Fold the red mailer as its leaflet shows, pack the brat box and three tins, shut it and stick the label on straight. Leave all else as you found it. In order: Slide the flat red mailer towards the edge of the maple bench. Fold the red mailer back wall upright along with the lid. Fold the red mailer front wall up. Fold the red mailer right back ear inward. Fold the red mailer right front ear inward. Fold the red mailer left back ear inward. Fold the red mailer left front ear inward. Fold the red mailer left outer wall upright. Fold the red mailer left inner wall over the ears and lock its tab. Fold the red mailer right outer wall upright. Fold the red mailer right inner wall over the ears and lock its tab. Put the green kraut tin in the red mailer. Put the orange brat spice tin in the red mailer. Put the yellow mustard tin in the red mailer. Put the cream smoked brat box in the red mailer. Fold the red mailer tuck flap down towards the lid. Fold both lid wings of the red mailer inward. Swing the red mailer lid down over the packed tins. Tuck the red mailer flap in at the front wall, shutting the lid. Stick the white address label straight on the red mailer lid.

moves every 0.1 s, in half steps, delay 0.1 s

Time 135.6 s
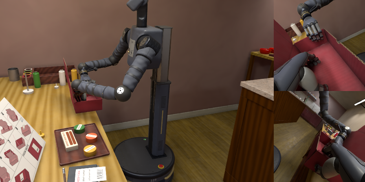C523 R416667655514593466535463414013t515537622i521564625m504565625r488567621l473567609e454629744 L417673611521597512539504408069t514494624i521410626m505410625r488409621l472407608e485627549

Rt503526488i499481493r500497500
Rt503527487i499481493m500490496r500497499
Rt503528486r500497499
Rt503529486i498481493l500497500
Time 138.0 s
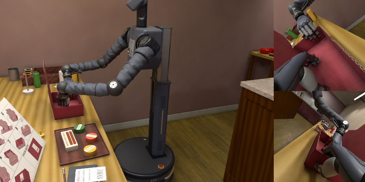C523 R389667633511595470534468411004t516540623i523558625m504559624r488561620l473564609e433627715 L391673589499600501538501407074t515498625i521409626m504409626r488409621l472407608e474620551

R504506496528500510500 Lt498501499
R504508496528500510500 L502492496
R504512496528500510500 L502470496
R504512499519500507500 L496448501t501499500
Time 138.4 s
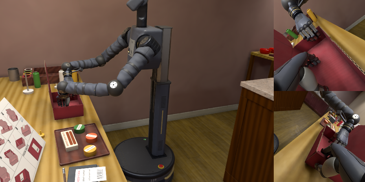C523 R389667632503599490536489407003t516540623i523557625m504558624r489560620l473562608e430624715 L391672588500600501538501407075t513499624i521409626m505409626r488409621l472407608e474620550

R503512500510500502500 L490438506
L485434510
L484434512t501499500m499500499
L480442523500502500500e474472501
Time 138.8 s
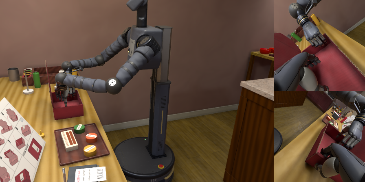C523 R390667632501600496536496407003t516539623i523557625m504558623r489559620l473562608e428622714 L389658590499600501538502407074t514498624i521409626m505409626r488409621l472407608e472616548

L476452537
L473468551499502499500
L471484558
L471492563499502499500
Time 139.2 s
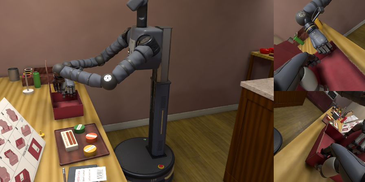C523 R390667632501600496536496407003t516539623i523557625m504558623r489559620l473562608e428622714 L384649598500600501536501407073t515497624i521409626m504409625r488409621l472407608e465611551

L471496563
L471500563
L472506562499500501500
L477510555
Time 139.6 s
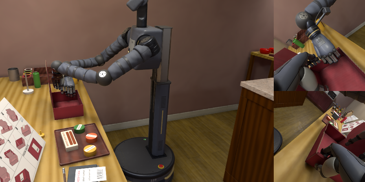C523 R390667632501600496536496407003t516539623i523557625m504558623r489559620l473562608e428622714 L378648612500600500536500407073t515497624i521409626m504409625r488409621l472407608e458608561

Rt504536479i497479490m500493498r500498500 L482510546
L490508528
Ri499480491
Ri503482493m501492497r500497499
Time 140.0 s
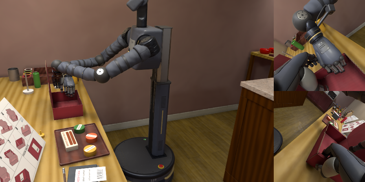C523 R390667632501600496536496407003t513540623i516557624m504558624r488559620l473561608e428622714 L375650620500600499536499407073t515497624i521409626m504409625r488409621l472407608e454607570

hold
hold
Ri500480491
hold
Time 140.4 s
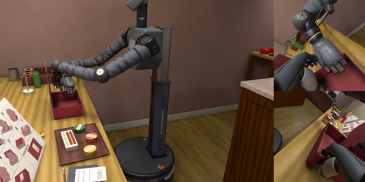C523 R389667632501600496536496407003t515540623i521558625m505558624r488559620l473561608e428622714 L375650620500600500536500407073t515497624i521409626m504409625r488409621l472407608e454607569

Ri496479490r500497499
hold
hold
Ri500481492r500495498
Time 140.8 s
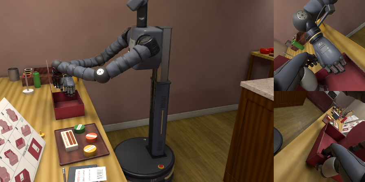C523 R390667632501600496536496407003t514540623i520557624m505559625r488560621l473562608e428622714 L375650620500600500536500407073t515497624i521409626m504409625r488409621l472407608e454607569

hold
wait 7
Rt508535479i503482492
L499504499
L499512496500498500500
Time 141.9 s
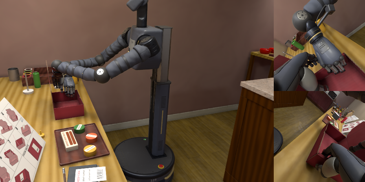C523 R390667632501600497536496407003t513540622i518558624m504559625r487559620l473561608e428622714 L375650620500600500536500407073t515497624i521409626m504409625r488409621l472407608e454607569

L496522493500496500500
L498528494
L499528496
L500528494
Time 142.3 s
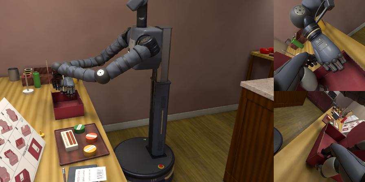C523 R390667632501600496536496407003t515540622i521558625m505559625r488559620l473561608e428622714 L374654619500600500537500407073t515497624i521409626m504409625r488409621l472407608e454609570

L502526496
L501516499
hold
hold
